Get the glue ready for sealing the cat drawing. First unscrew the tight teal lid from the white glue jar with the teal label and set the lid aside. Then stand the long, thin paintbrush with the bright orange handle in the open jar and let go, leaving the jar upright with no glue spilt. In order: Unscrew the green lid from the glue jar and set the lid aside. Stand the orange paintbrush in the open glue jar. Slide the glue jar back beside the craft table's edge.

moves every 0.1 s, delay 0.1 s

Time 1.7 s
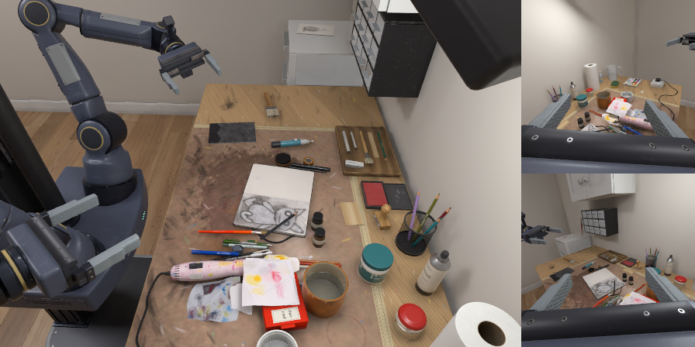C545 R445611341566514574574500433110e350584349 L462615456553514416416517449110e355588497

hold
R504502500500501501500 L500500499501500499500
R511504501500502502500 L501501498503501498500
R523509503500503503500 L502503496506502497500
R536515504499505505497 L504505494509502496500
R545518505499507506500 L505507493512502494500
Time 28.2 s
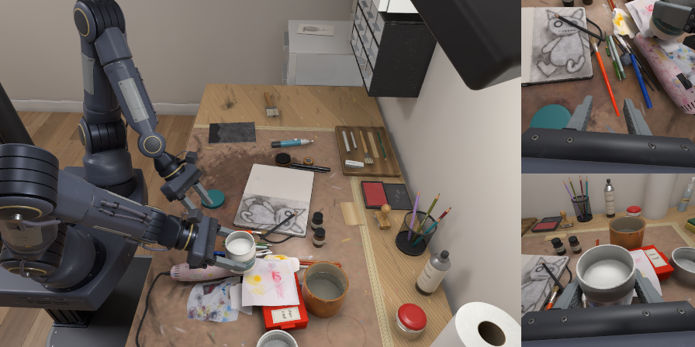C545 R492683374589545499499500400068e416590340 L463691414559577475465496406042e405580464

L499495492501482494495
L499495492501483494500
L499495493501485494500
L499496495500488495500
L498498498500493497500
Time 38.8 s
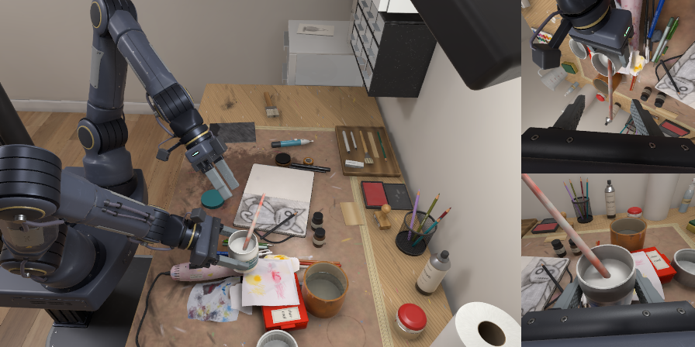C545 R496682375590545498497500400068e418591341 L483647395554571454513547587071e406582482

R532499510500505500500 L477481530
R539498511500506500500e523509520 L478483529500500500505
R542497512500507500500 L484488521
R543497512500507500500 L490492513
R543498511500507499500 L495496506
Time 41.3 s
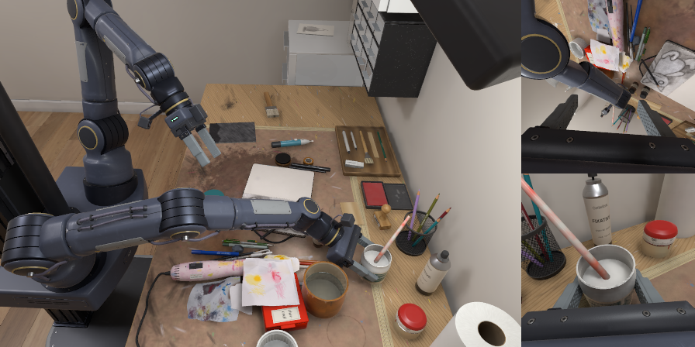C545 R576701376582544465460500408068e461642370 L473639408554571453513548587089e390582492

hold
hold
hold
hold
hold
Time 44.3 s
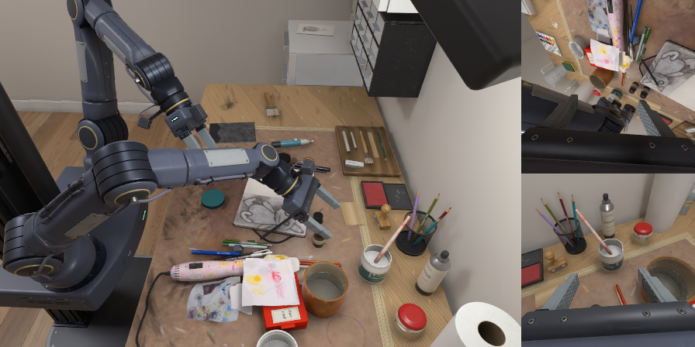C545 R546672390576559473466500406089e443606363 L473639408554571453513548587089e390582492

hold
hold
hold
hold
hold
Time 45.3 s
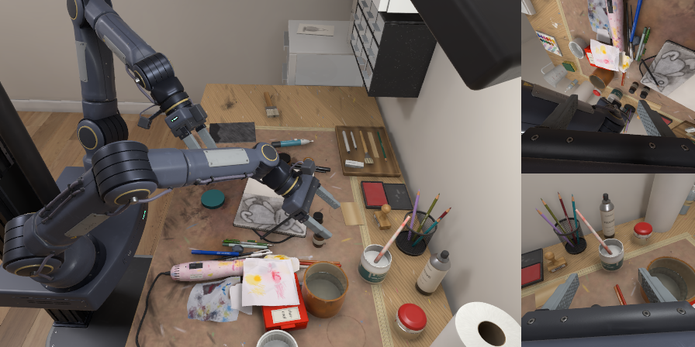C545 R546672390576559473466500406089e443606363 L473639408554571453513548587089e390582492

done
